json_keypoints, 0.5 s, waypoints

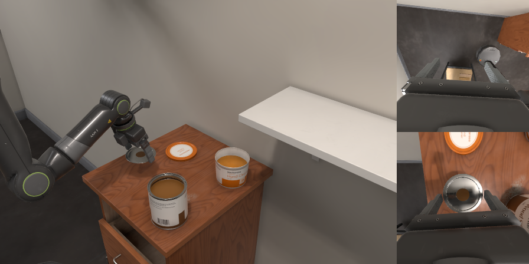R 451 -290 93, 29 2 -96, 8 -100 0, 102. L 471 643 609, 0 0 -100, 0 -100 0, 110. Camera -31 -1058 723, 59 61 -53, 71 -70 -1
{"right": {"points": [415.9, -292.4, 207.7, 445.9, -229.0, 92.9, 455.8, -350.4, 93.0]}, "left": {"points": [471.6, 642.9, 728.8, 471.3, 577.7, 609.0, 471.4, 707.7, 608.7]}}

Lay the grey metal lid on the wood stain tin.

{"right": {"points": [407.3, -322.1, 247.7, 438.1, -262.9, 132.7, 446.3, -376.7, 133.0]}, "left": {"points": [471.4, 642.9, 729.6, 471.3, 577.9, 609.6, 471.4, 707.9, 609.6]}}
